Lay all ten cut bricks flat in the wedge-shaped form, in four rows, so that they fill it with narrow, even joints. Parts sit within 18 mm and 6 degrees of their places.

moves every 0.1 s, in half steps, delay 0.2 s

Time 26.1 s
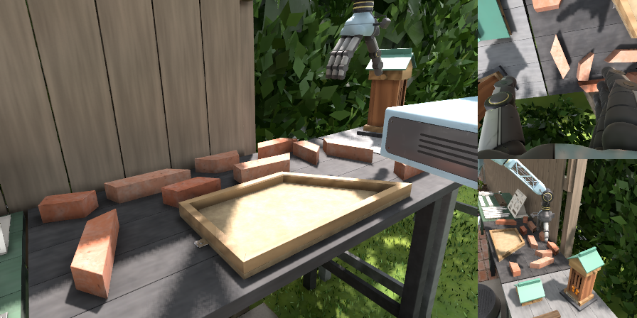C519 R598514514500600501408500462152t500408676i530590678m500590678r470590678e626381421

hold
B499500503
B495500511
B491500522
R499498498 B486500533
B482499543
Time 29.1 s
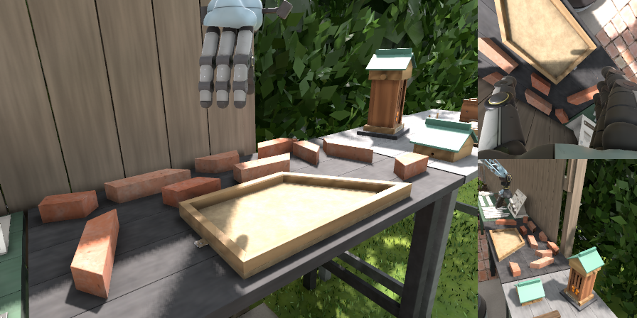C519 R495514400499600500474500403152t500408676i530590678m500590678r470590678e589381366

B523501536
R504498501 B512500518
hold
R503500505
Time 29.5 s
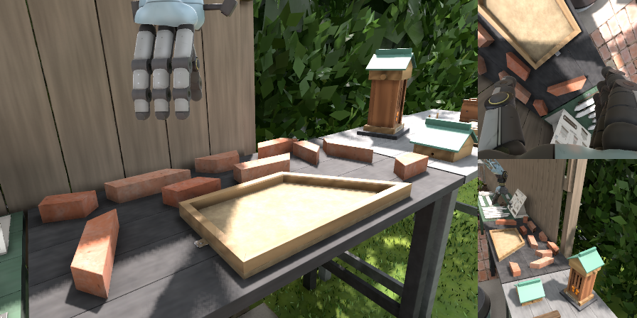C519 R474515383500600500487500401152t500408676i530590678m500590678r470590678e570381361

hold
hold
hold
hold
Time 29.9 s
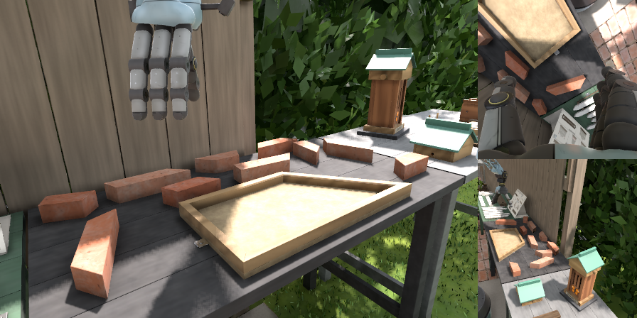C519 R474515383499600500488500401152t500408676i530590678m500590678r470590678e569381360

hold
R498504510t500501500i500499500m500499500r500499500
R497506522t500504500i500496500m500496500r500496500
R496508528t500508500i500492500m500492500r500492500
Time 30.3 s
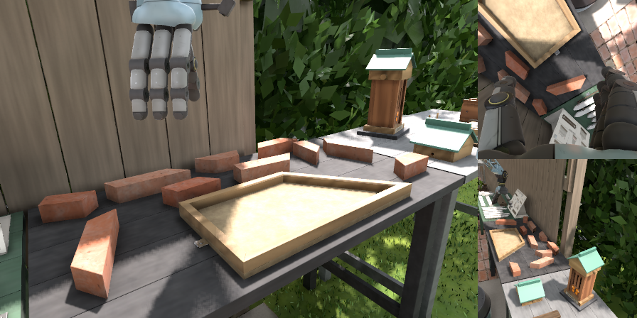C519 R474515383499600500487500401152t500408676i530590678m500590678r470590678e569381360

R496510528t500510500i500490500m500490500r500490500
R494514534t500510500i500490500m500490500r500490500
R492518545t500509499i500490499m500490499r500490499
R490522551t500507499i500490499m500490499r500490499
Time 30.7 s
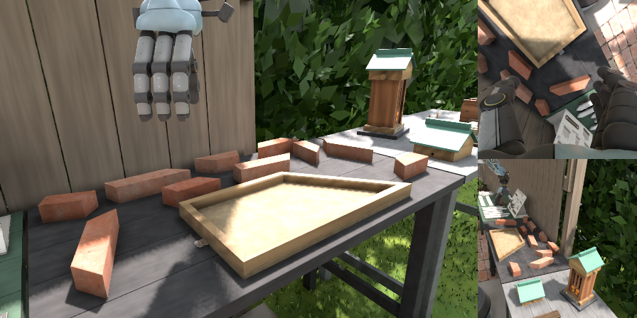C519 R474517389500600500487500401140t500417677i530580679m500580679r470580679e567383363

R490524553t500506500i500489500m500489500r500489500
R492524553500494500500t500506500i500489500m500489500r500489500
R492528552500488500500t500507500i500489500m500489500r500489500
R491530549500484500500t500508500i500489500m500489500r500489500
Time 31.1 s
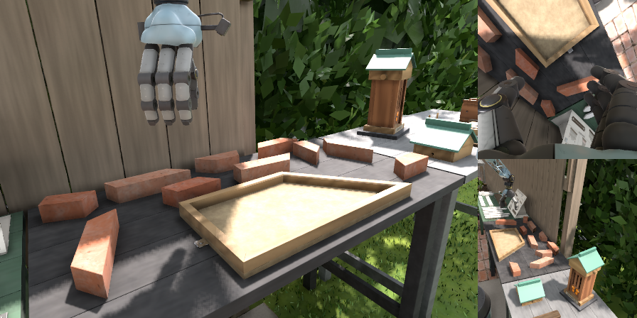C519 R472521400500600500488500401119t500425676i530568678m500568678r470568678e564387369

R491534547502482500500t500509499i500489500m500489500r500489500
R492536545501480502500t500509499i500495500m500495500r500495500
R494538544500476502500t500510500i500495500m500495500r500495500
R494540544500472500500t500510500
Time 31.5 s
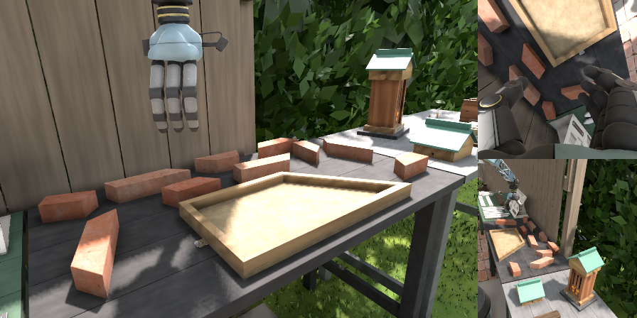C519 R470528411500600500501500400098t500434676i530555678m500555678r470555678e560392377

R493542539500470500500t500501500
R494544536502470500500t500511500i500492500m500492500r500492500
R494546536502472500500t500501500i500499500m500499500r500499500
R494548534500472500500t500504500
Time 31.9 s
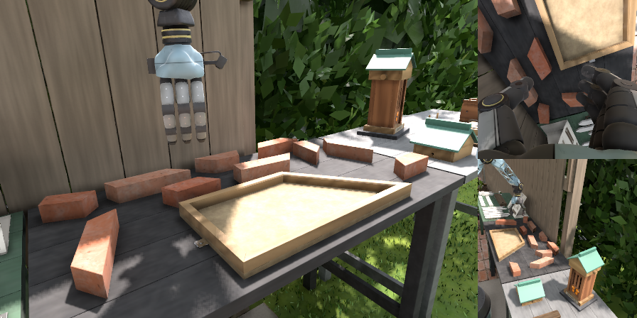C519 R469537420500600499522499402087t500441676i530552678m500552678r470552678e557399386

R493550529500472500500t500501500i500503500m500503500r500503500
R496548528501472502500
R497548524501474502500
R497546522500478500500
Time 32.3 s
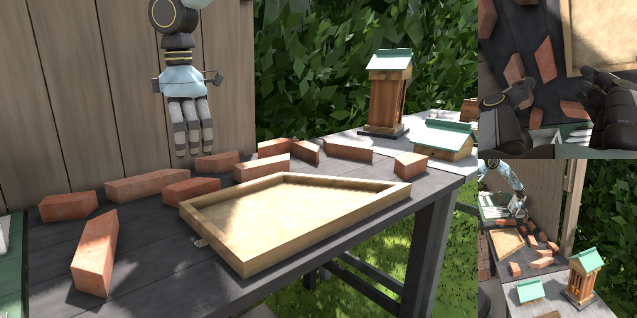C519 R468548427501600500542499409082t500445676i530551678m500551678r470551678e554406395

R496542518500484500500
R497538514500486500500
R499536514500488500500
R497528512
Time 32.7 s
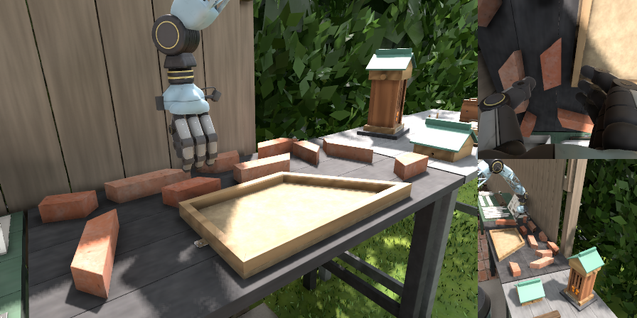C519 R467558432500600500555500417082t500446676i530551678m500551678r470551678e551414401

R498520508501498502500
R499514506
R501514506
R499510504
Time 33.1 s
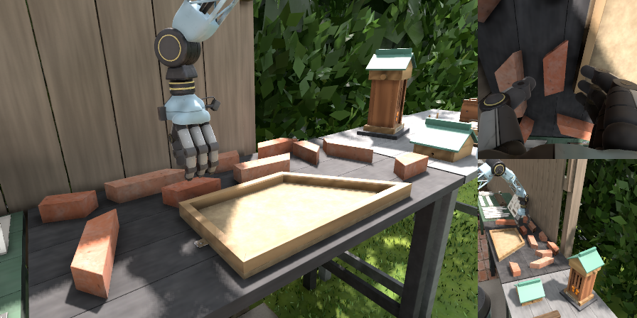C519 R467563434500600500559500419082t500446676i530551678m500551678r470551678e550418404

hold
hold
hold
hold
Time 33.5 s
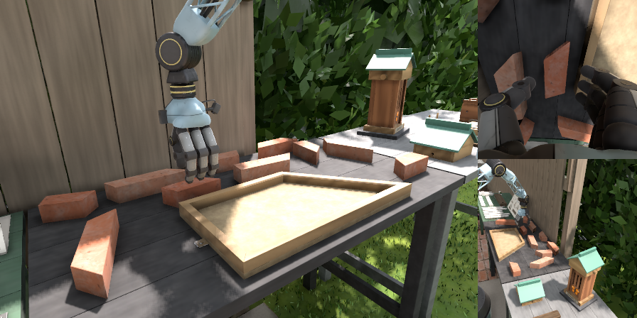C519 R467565434500600500559500419082t500446676i530551678m500551678r470551678e549419405

R498514501t500503500i500496500m500496500r500496500
R494528501500498500500t500505500i500495500m500495500r500495500
R494540501i500495500m500495500r500495500
R496542501t500505500i500495500m500495500r500495500
R498536500t500505500i500496500m500496500r500496500
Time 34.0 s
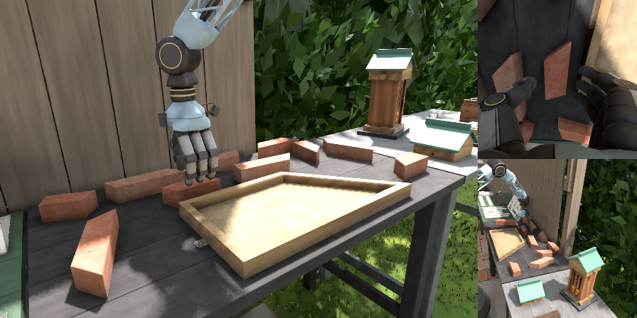C519 R466568435500600500560500420078t500447676i530549678m500549678r470549678e548421406

R498528500t500505500
R500516498t500506500i500497500m500497500r500497500
R500508498t500501500i500499500m500499500r500499500
Rt500501500
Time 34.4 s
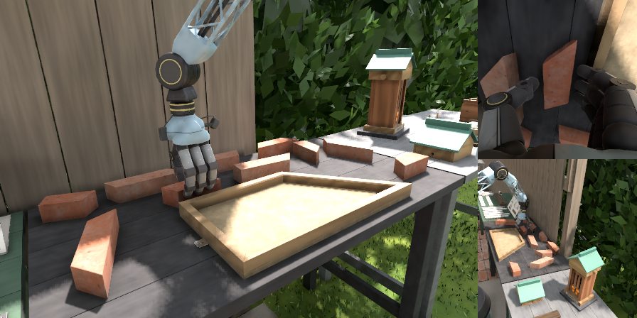C519 R466576435500600500560500420068t500453676i530544678m500544678r470544678e545426408

R500500500
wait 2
Rt500504500i500496500m500496500r500496500
Rt500505500i500495500m500495500r500495500
Rt500505500i500495500m500495500r500495500
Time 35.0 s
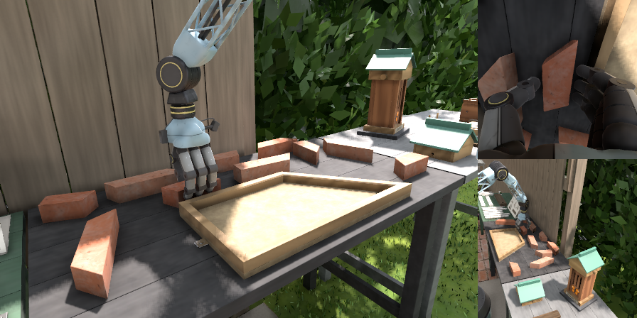C519 R466577435500600500560500420065t500455676i530543678m500543678r470543678e544427408

Rt500505500i500495500m500495500r500495500
Rt500505500i500495500m500495500r500495500
Rt500506500i500495500m500495500r500495500
Rt500501500i500495500m500495500r500495500
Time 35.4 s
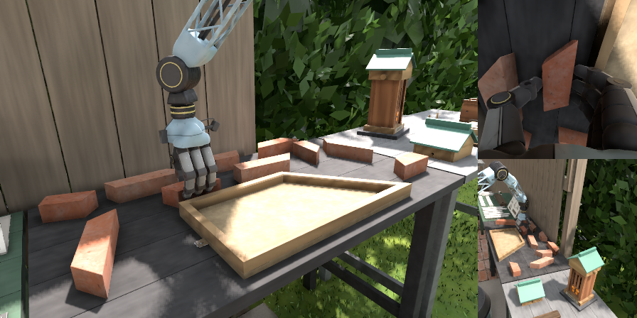C519 R466577435500600500560500420054t500460676i530537678m500537678r470537678e544427408

Rt500506498i500497499m500497499r500497499
Rt500519495i500491498m500491498r500491498
R500500500t500531490i500486496m500486496r500486496
Rt500533489i500484496m500484496r500484496
Rt500533488i500483495m500482495r500482495
hold
hold
Ri500483496
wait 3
R500474498
R502446499
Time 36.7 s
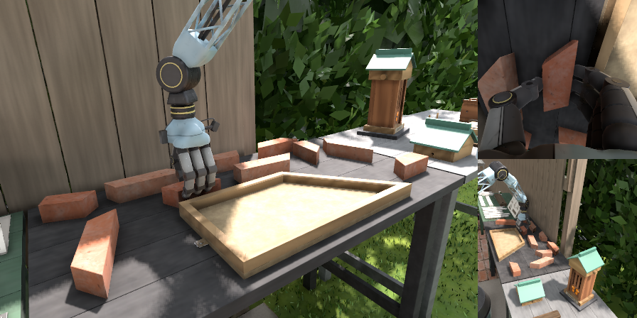C519 R466577435500600500560500420047t500463676i530534678m500534678r470534678e544427408

R508408500
R521384499
R559402495
R596440492500502500500
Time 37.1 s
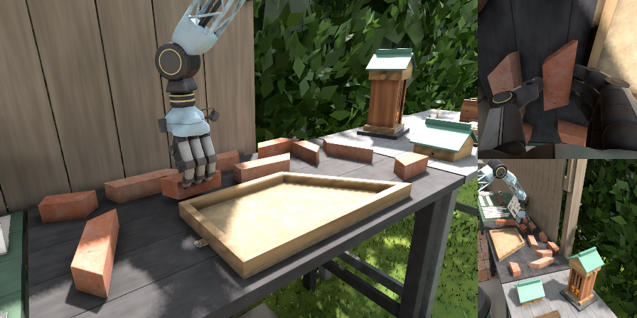C519 R466567434500600500560500420047t500463676i530534678m500534678r470534678e548420406

R621474491
R625488490
R628494489499502498500
R628496489
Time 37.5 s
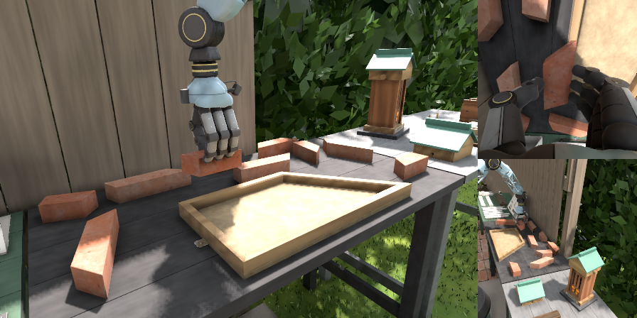C519 R484553432499600501559501419047t500463676i530534678m500534678r470534678e563405401

R628496489
R628494489500502500500
R626494488
R626494488499502498500
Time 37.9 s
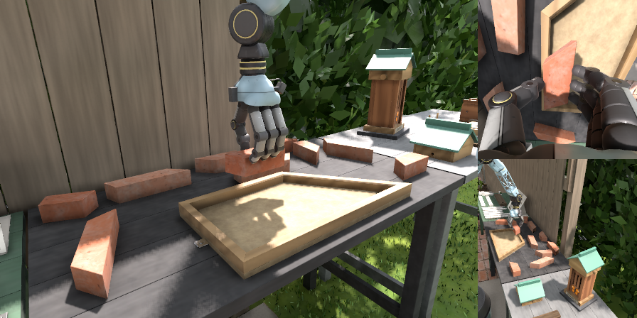C519 R512553429499600501558501419047t500463676i530534678m500534678r470534678e578394396

R626496488
R627496491499502498500
R628498489
R624504490498502500500
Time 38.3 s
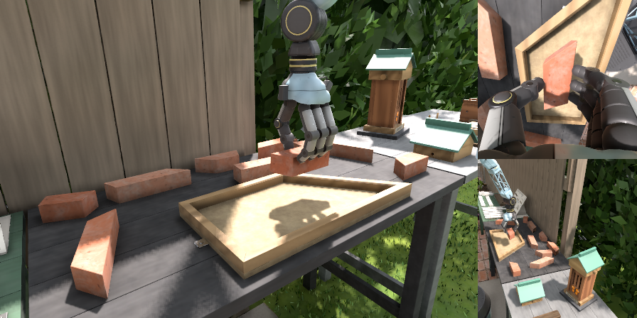C519 R539553426499600501557501418047t500463676i530534678m500534678r470534678e593387391

R609514490
R593520491500502498500
R565520493
R540516495e513506513
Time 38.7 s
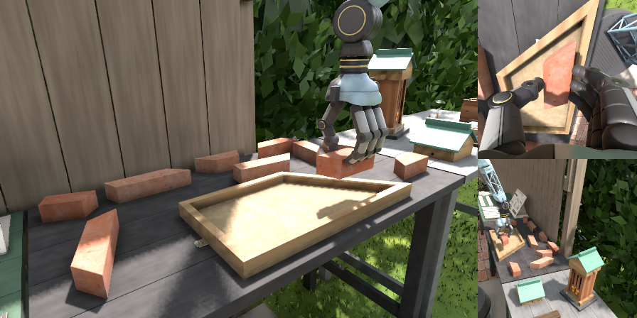C519 R565554423499600500556501417047t500463676i530534678m500534678r470534678e606383387

R518508500e511506513
R506500501e503506503
hold
hold
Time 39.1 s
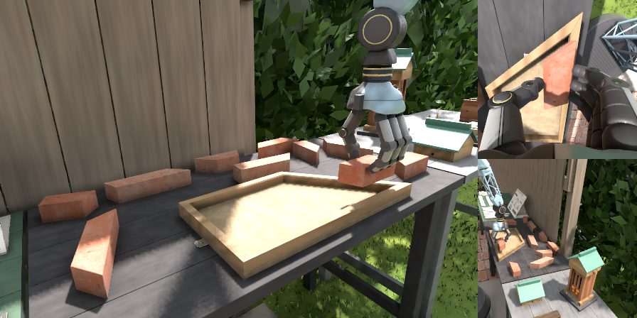C519 R575559422500600500556501417047t500463676i530534678m500534678r470534678e610383389

hold
R498500501499500498500
R497502505
R496504507499502498500e502510517
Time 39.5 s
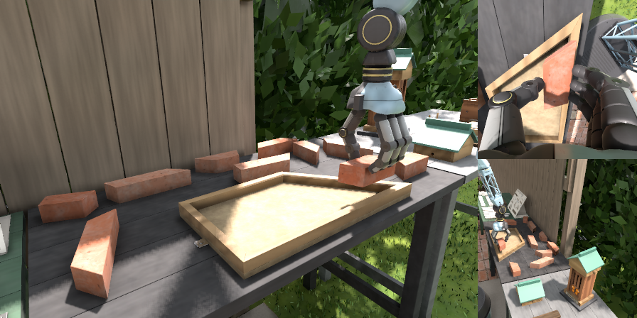C519 R575558422500600500556500417047t500463676i530534678m500534678r470534678e609383389

R496506507e502512517
R497516503500500498500e491516521
R498528501
R500534500
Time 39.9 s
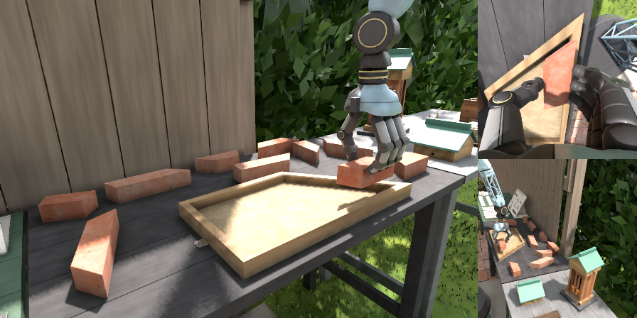C519 R575560423502600499555498417047t500463676i530534678m500534678r470534678e609385392

R502534500
R504528499
R504518499
R504510501
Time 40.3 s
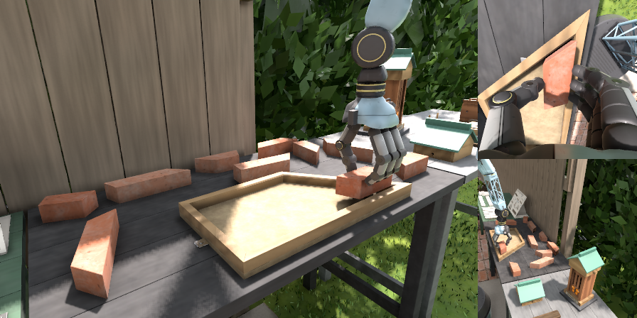C519 R575568424502600499556498417047t500463676i530534678m500534678r470534678e604390399

R500506500
hold
hold
hold
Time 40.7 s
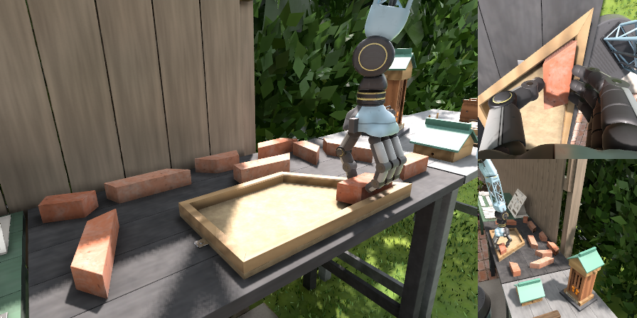C519 R575571424502600499556498417047t500463676i530534678m500534678r470534678e602392402

hold
R500502500t500524493i500486497m500487497r500487497
Rt500508498i500495499m500495499r500495499
Rt500499500i500501500m500501500r500501500
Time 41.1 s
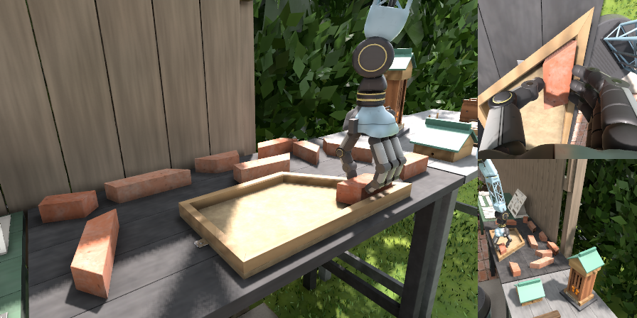C519 R575572424502600499556498417047t500463676i530534678m500534678r470534678e601392402

R500494500
R500472498i500501500m500501500r500501500
R499448504500504500500t500500499i500501500r500501500
R496426528500524500500t500497500i500503500m500503500r500503500
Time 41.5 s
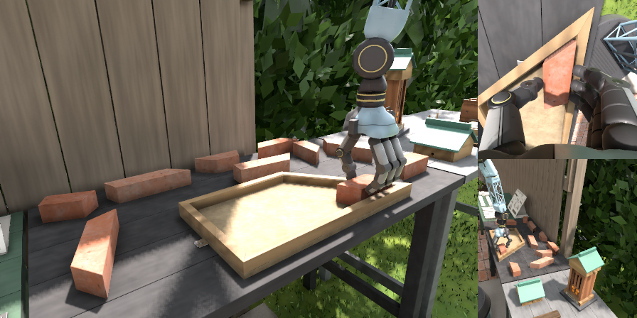C519 R575572424502600499556498417051t500461676i530536678m500536678r470536678e601392402

R488420559500544502500t500493500i500507500m500507500r500507500
R480446594500560502500t500490501i500509500m500510500r500509500
R477478618500568500500t500491500i500509500m500509500r500509500
R472496631500572500500
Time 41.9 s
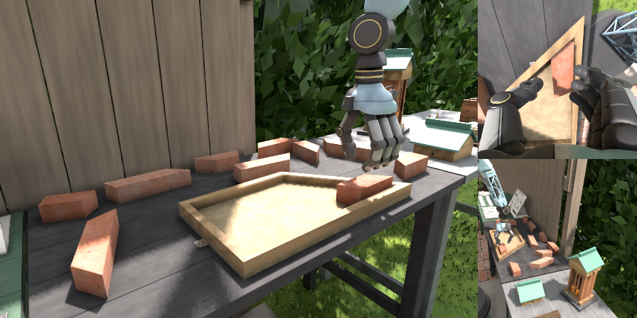C519 R574558430502600500541499409055t500460675i530539678m500538678r470538678e611385393

R473498633500572500500
R474496629502572500500t500498500
R472496629502570500500
R474496629504570501500
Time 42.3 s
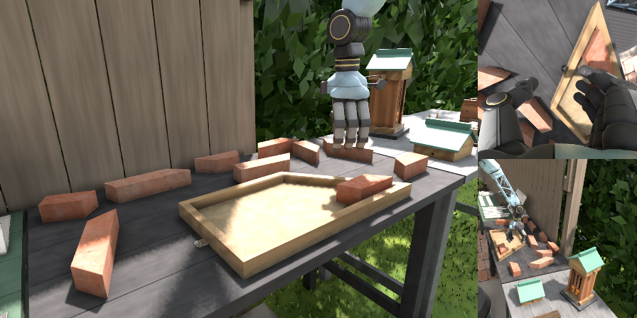C519 R570554457501600498490498401072t500451676i530547678m500547678r470547678e609392402

R474498629504572501500
R472508629504572499500
R473520625502568499500
R478534610502560499500
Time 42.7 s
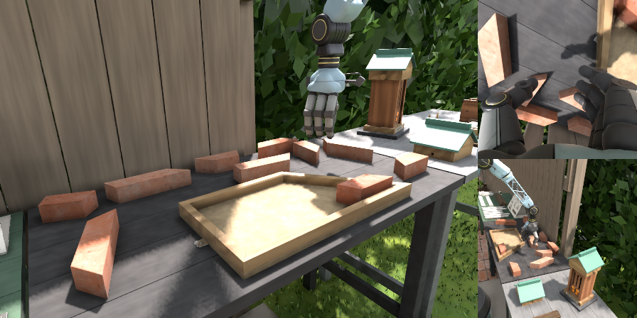C519 R565553485500600498440498420073t500451676i530547678m500547678r470547678e602402414

R485542589504550499500
R488540561504530499500
R491530537
R496516516
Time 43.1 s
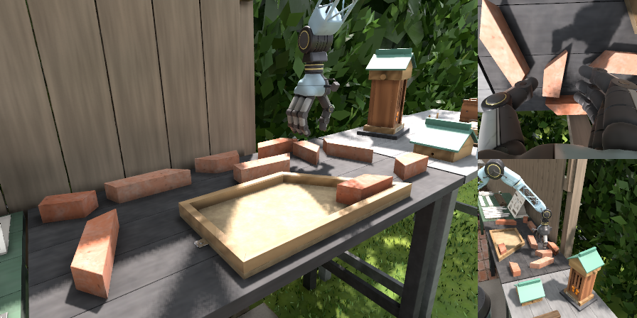C519 R561560509500600499411499455073t500451676i530547678m500547678r470547678e593417426

hold
R500498500
hold
hold
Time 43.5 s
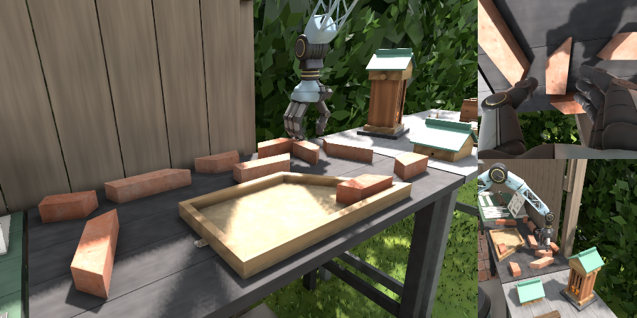C519 R560564514500600499409500459073t500451676i530547678m500547678r470547678e591422429

hold
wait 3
R499498498
hold
hold
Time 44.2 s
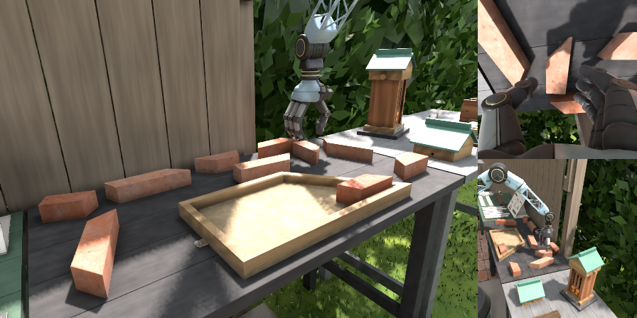C519 R560564514500600500409500459073t500451676i530547678m500547678r470547678e591422429

hold
R502514500500500502500t500502500i500498500m500498500r500498500
R502530500t500505500i500495500m500495500r500495500
R504542501
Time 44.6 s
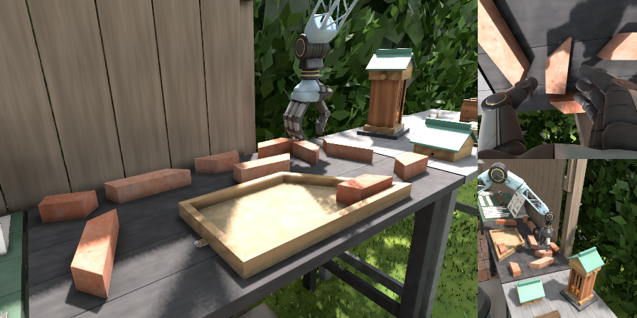C519 R559564514500600500409500459073t500451676i530547678m500547678r470547678e591422429

R500546500t500505500i500495500m500495500r500495500
R500540500t500505500i500495500m500495500r500495500
R500530500t500505500i500495500m500495500r500495500
R500518498t500505500i500495500m500495500r500495500
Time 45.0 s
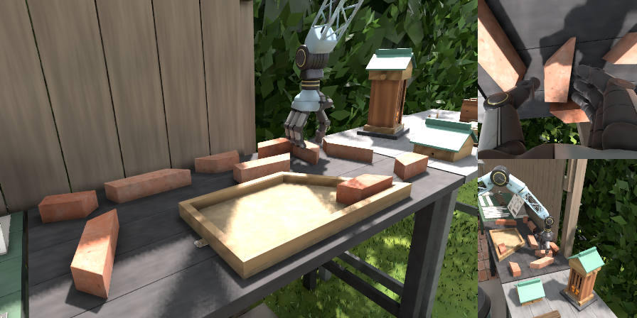C519 R560573514500600499409499459063t500455676i530542678m500542678r470542678e591426432

Rt500505500i500495500m500495500r500495500
R500500500t500505500i500495500m500495500r500495500
Rt500505500i500495500m500495500r500495500
R500500500t500501500i500499500m500499500r500499500
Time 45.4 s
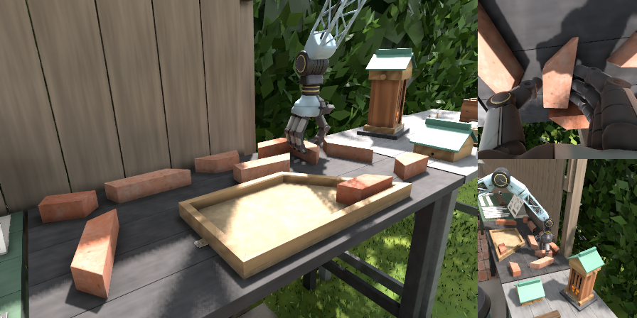C519 R560576514500600500409499459053t500460676i530537678m500536678r470537678e590429434

Rt500512498i500494499m500494499r500495499
Rt500524493i500488497m500488497r500489497
Rt500533488i500483495m500483495r500483495
R500496500
R498474500t500532489i500482496m500482496r500482496
R499446498
R498406491500494500500
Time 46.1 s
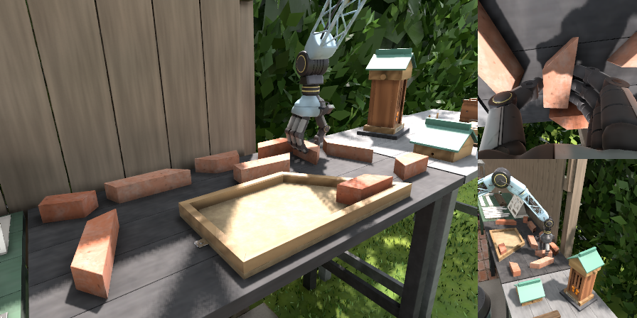C519 R560576514500600500409499459047t500463676i530534678m500534678r470534678e590429434

R493384478500486500500i500482495m500482495
R481404440500472500500
R467442402500460500500
R460476380500456500500
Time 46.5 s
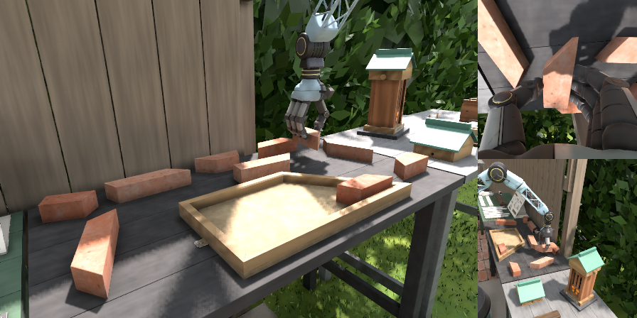C519 R559560512499600500411499454047t500463676i530534678m500534678r470534678e592418427

R459490375500454500500
R460496374498454500500
R457494375498454500500
R459494375498454500500
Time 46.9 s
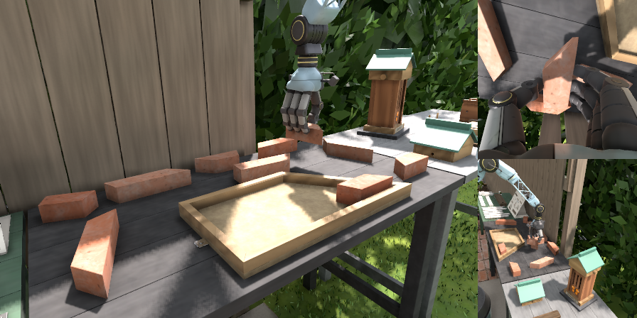C519 R551553489499600501430500429047t500463676i530534678m500534678r470534678e593404414

R459494375498454500500
R459496375498454500500
R459496375498454500500
R459496375498454500500
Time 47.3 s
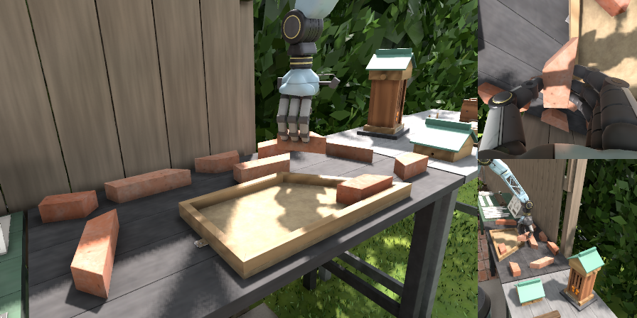C519 R541552462500600500458500409047t500463676i530534678m500534678r470534678e591396404

R459494375498454500500
R459494377498454501500
R459494377498454501500
R461496378498454500500
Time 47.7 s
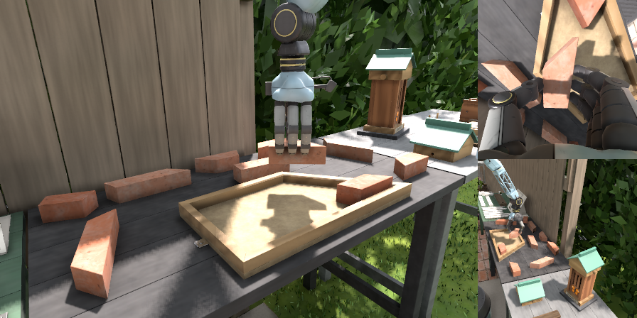C519 R531552435500600500492500400047t500463676i530534678m500534678r470534678e587390394

R459496375498454500500
R459498375498456500500
R460502380500456500500
R463514393500460500500
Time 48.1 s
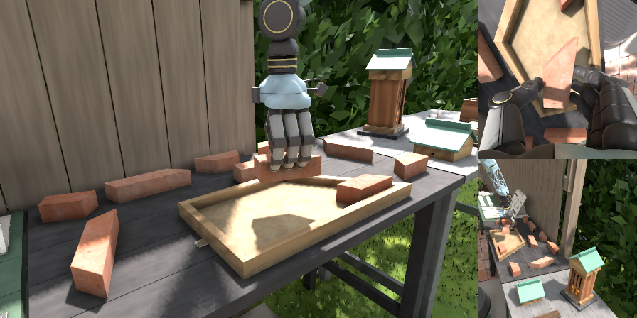C519 R521552409500600500527500404047t500463676i530534678m500534678r470534678e582387385

R470522409498468500500
R480522436498482501500
R487516460498494501500
R494508480
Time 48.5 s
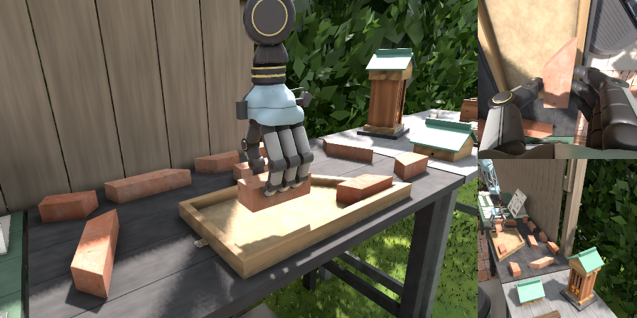C519 R513555385501600500554500416047t500463676i530534678m500534678r470534678e573387380

hold
hold
hold
hold
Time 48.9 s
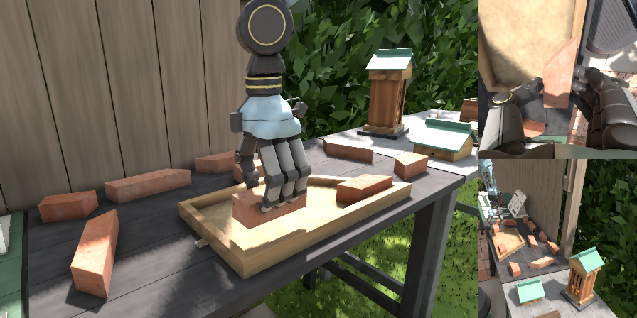C519 R511558380500600500556500417047t500463676i530534678m500534678r470534678e569388379

R494504501
R490512500500502498500
R492526498
R498538500
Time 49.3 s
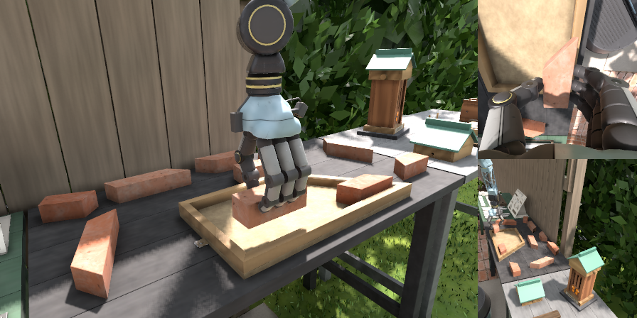C519 R511558380500600499556500417047t500463676i530534678m500534678r470534678e568389379

R502544499
R500542498
R499532496
R497524495
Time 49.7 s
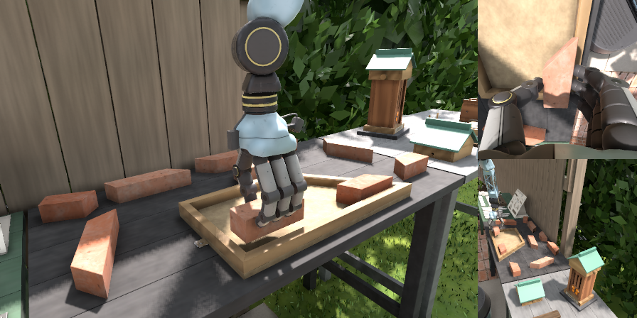C519 R510567380501600499555499417047t500463676i530534678m500534678r470534678e560394381

R499514498
R500508498
R502502500
hold
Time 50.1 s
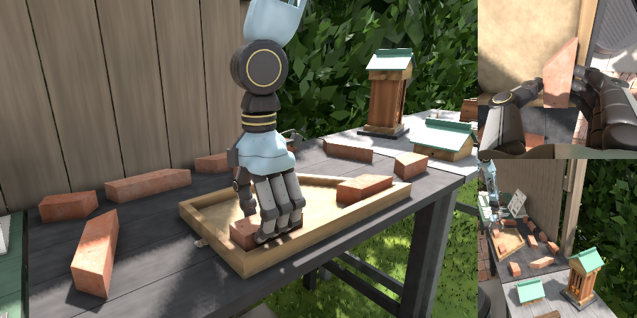C519 R509573379501600499555499417047t500463676i530534678m500534678r470534678e554398382

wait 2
R500504498t500516496i500491498m500491498r500491498
Rt500501500i500499500m500499500r500499500
Rt500499500i500501500m500501500r500501500
R502498499
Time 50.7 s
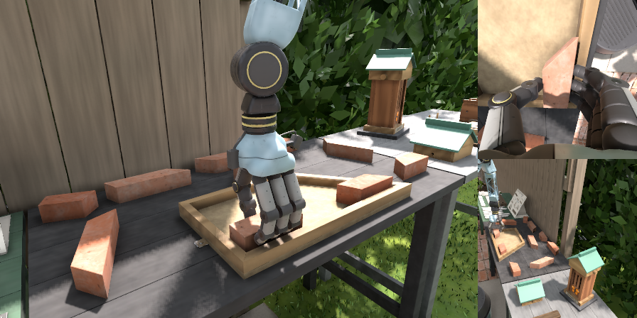C519 R509574379501600499555499417049t500462676i530534678m500534678r470534678e554398382

R502478499t500501500i500501500m500501500r500501500
R498450501t500500499i500501500m500501500r500502500
R484418515t500497500i500505500m500505500r500505500
R464406531t500492500i500509500m500509500r500509500e566462497
R433436556t500490500i500511500m500511500r500511500
